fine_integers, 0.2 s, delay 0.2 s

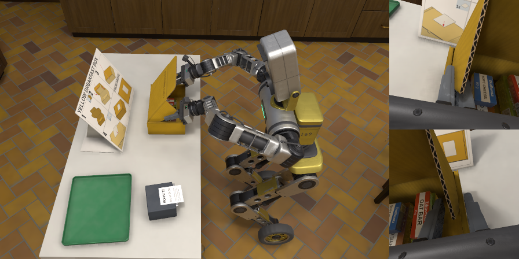R 515 -295 114, 87 -2 -49, -1 -100 2, 30. L 528 -61 112, 91 -2 -42, -3 -100 0, 2. Base. Camera 460 991 1287, -4 -64 -77, -100 3 2
51485,-29488,11365,26968,-48,15719,3037,52831,-6131,11227,26307,-354,16912,237,0,0,0

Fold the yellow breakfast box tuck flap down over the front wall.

47102,-30423,12246,26807,4654,15317,3337,52795,-6156,11239,26254,-349,16955,113,12,-9,-2
